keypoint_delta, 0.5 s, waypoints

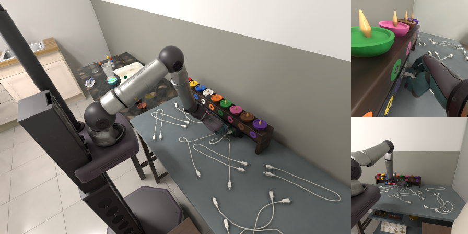R 173 773 747, 50 85 15, 54 -17 -83, 1, tips 18 35 106, 18 58 109, 7 45 63, -10 43 56, -22 42 51. Base. Camera 801, -9 65 75, 99 13 0

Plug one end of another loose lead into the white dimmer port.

R507501507505498495500500502t501523484i506477482m500500500r500500500l500500500
